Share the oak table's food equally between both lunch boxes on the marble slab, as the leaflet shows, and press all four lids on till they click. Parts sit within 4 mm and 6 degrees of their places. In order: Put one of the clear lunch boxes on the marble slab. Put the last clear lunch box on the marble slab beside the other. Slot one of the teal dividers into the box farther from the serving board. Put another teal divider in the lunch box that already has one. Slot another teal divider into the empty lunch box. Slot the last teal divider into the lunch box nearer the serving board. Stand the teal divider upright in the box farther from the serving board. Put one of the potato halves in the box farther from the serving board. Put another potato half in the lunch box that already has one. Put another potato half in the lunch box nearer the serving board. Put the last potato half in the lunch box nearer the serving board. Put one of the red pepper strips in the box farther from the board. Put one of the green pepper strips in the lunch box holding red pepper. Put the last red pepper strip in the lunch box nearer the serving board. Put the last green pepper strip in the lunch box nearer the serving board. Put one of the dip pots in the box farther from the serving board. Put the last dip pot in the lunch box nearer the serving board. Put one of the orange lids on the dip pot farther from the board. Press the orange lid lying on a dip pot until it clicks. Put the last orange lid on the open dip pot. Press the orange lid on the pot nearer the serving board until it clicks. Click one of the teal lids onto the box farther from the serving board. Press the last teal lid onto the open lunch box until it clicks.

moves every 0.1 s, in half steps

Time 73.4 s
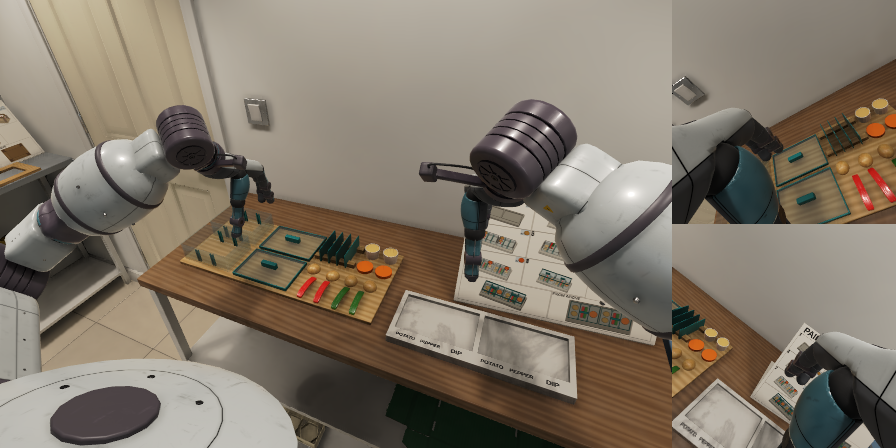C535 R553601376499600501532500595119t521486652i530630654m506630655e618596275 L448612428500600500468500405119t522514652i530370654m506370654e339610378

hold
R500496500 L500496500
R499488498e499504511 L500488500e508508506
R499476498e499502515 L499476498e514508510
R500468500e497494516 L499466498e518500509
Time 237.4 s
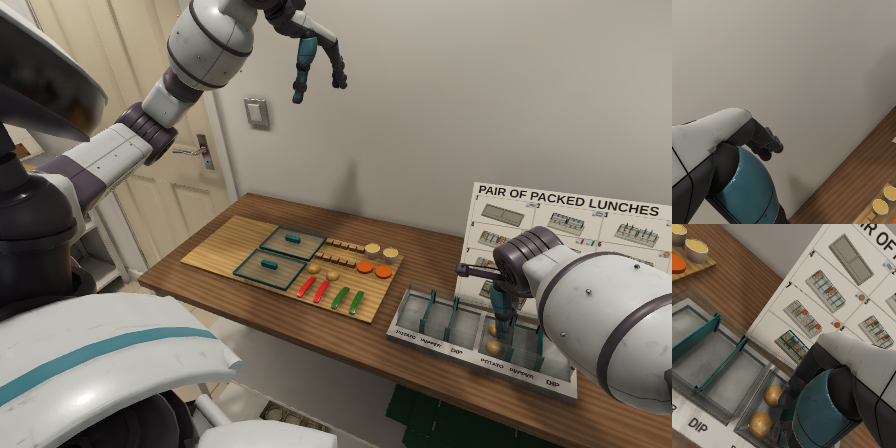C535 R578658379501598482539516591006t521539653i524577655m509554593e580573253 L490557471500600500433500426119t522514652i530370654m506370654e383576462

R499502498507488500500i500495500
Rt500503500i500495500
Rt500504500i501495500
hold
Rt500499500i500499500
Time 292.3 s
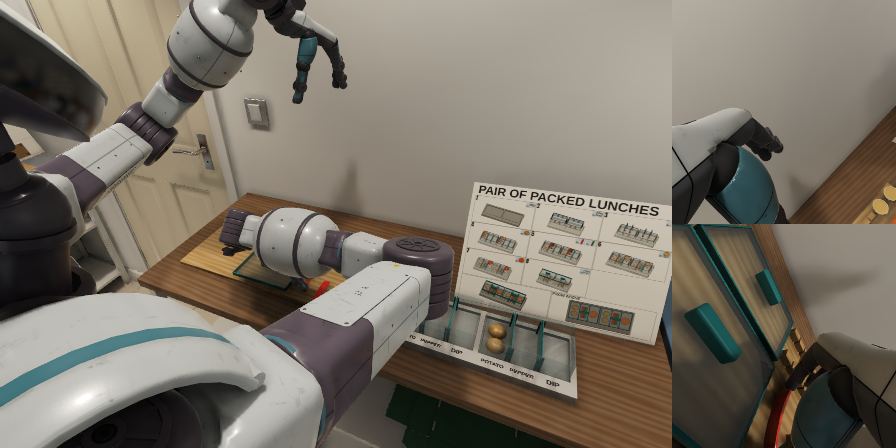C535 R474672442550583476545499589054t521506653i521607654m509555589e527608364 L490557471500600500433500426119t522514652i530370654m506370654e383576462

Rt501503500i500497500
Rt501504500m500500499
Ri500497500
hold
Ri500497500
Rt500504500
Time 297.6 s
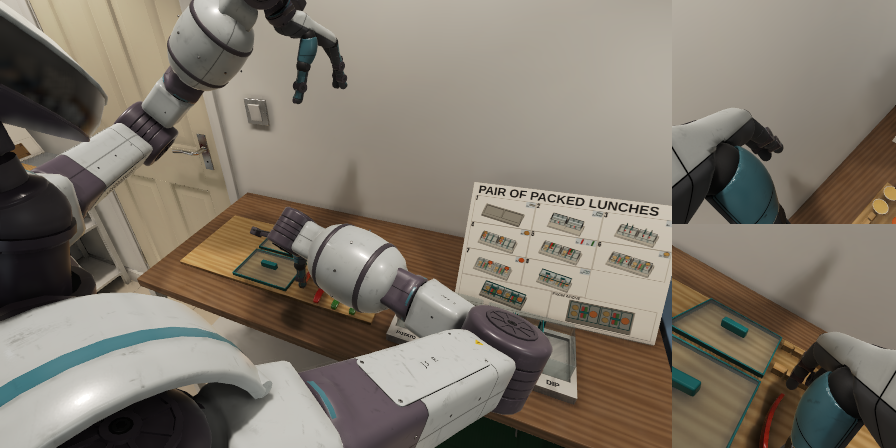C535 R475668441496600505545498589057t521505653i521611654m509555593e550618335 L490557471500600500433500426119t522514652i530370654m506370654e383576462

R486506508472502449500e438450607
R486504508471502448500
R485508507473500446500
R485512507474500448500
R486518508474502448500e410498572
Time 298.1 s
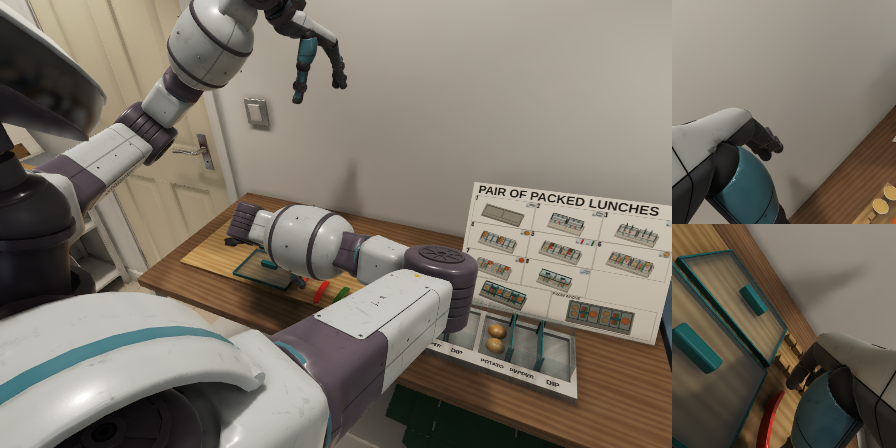C535 R473670442540590482545498589057t521505653i521611654m509555593e532608360 L489557471500600500433500426119t522514652i530370654m506370654e383576462

R488522507474502453500e411526553
R490518503484500470500e442528528
hold
hold
hold
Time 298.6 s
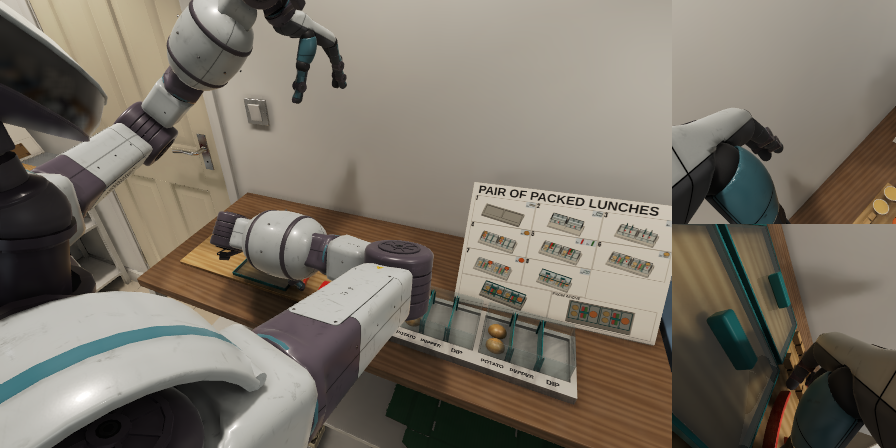C535 R472672443559576472545498589057t521505653i521611654m509555593e520611367 L489557471500600500433500426119t522514652i530370654m506370654e383576462

hold
hold
hold
hold
R500502500
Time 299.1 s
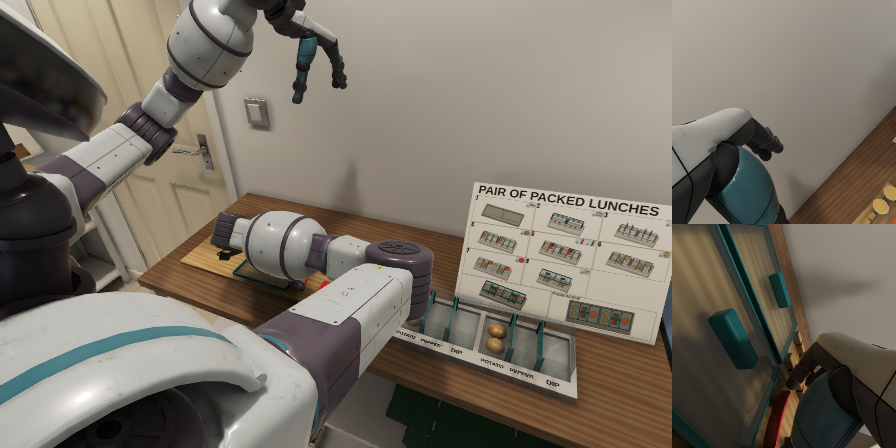C535 R472672443559576472545498589057t521505653i521611654m509555593e520611367 L489557471500600500433500426119t522514652i530370654m506370654e383576462

hold
hold
hold
Rt501504501i501497501e497508499
R498498501t501505501i501496501m500500498e497514495
Rm500500496e497512495
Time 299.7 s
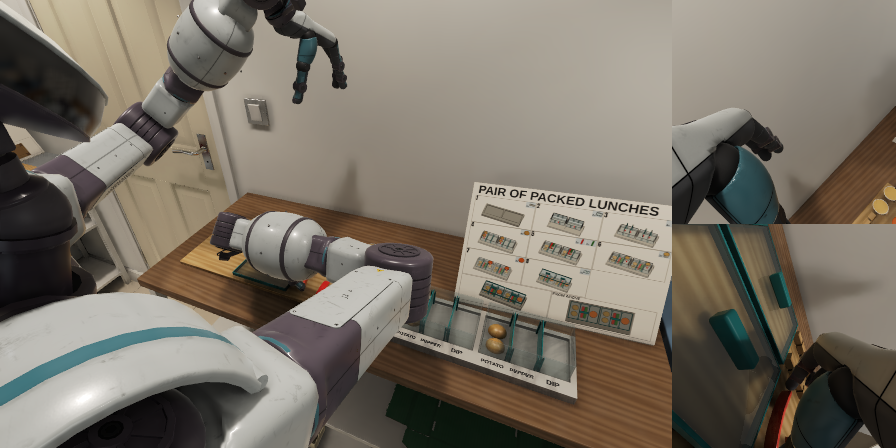C535 R472672443559576472545499589054t521507653i522609655m509555592e520613366 L489557471500600500433500426119t522514652i530370654m506370654e383576462

Ri500498500
Rm500500497
Rm500500498
hold
Rm500500499
hold
Ri500499500
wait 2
R502500499
hold
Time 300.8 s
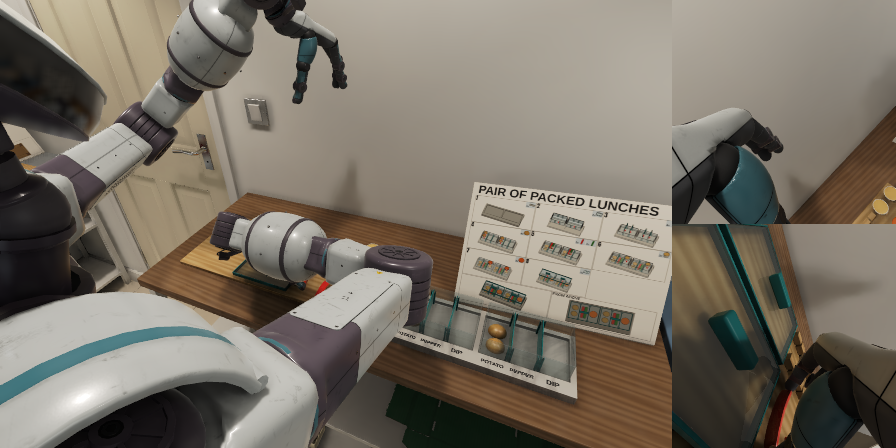C535 R472672443559576472545499589052t521509654i522607655m509555587e520613366 L489557471500600500433500426119t522514652i530370654m506370654e383576462

R502500499
Rt500502500
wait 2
R502494492511496519500i500498500e535526465
R503490482524492537500
R509490476530490547500
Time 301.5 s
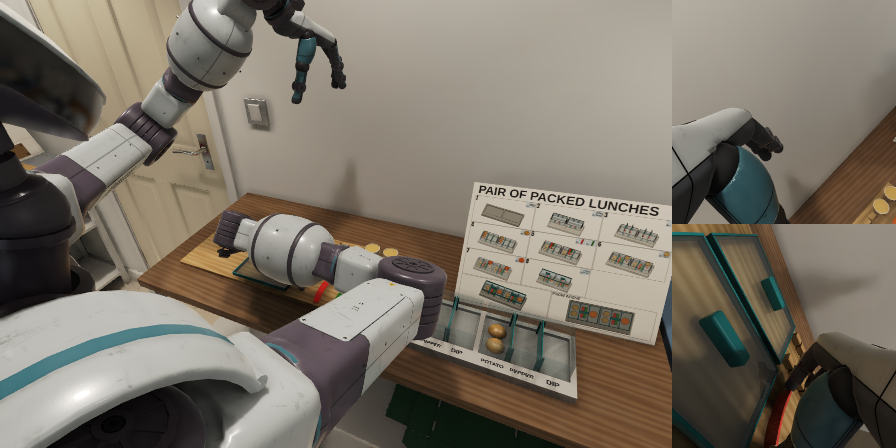C535 R472672442552582477543498590051t521509654i522607655m509555587e527618359 L489558471500600500433500426119t522514652i530370654m506370654e383576462

R507492477531490547500
R506498478529492548500
R504500479529492548500
R507502480529492548500
R505504478530492550500
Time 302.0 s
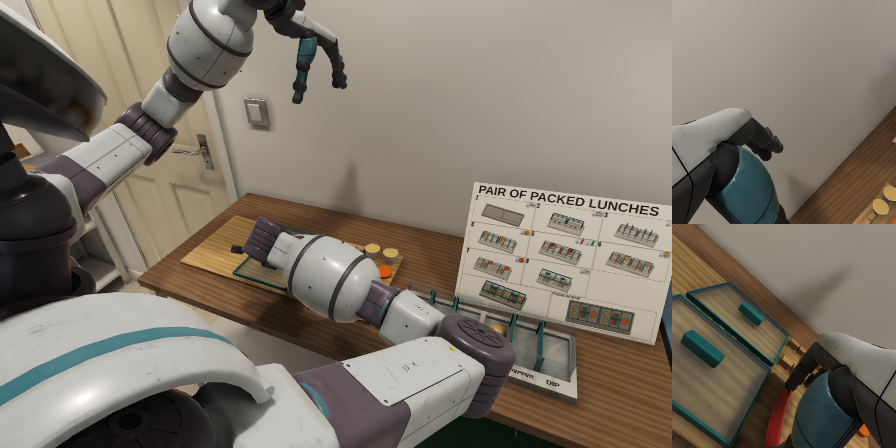C535 R472671437510599506538490592050t520510653i522607655m509555587e544629333 L489557471500600500433500426119t522514652i530370654m506370654e383576462

R507508477530494550500
R507510477530494550500
R506512478528496551500
R504516479529496552500e511548374
R502518480529498552500e502544380
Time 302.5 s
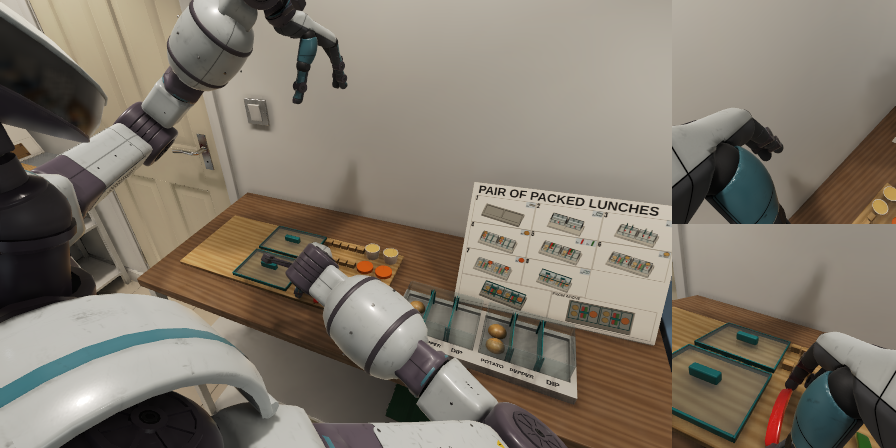C535 R472670433466590529539486591048t521513653i522608655m509555587e552640303 L490557470500600500433500426119t522514652i530370654m506370654e383576462

R502520480528498551500
R501520483524500548500
R502516485522500545500t499502500
R503514489518500534500
R502516492512500521500t500503500
